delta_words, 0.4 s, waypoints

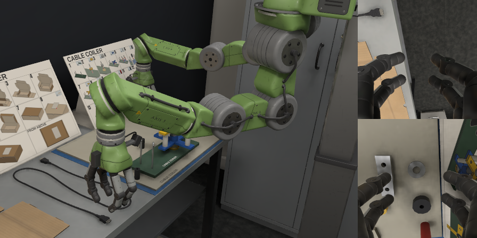R -111 688 1672, 0 100 0, -79 0 61, 71, tips 18 -43 147, 18 44 147, -18 44 147, -18 -45 147. L -118 571 809, -1 100 0, 76 1 -64, 35, tips 18 25 147, 18 -25 147, -18 -25 147, -18 25 147. Base. Camera 737, 3 41 91, 100 -7 0

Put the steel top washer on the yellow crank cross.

R down 18 near 1 close 26t500512500i500485500m500485500r500515500 L right 0 open 1t500500500i500500500m500501500r500500500 B500500500
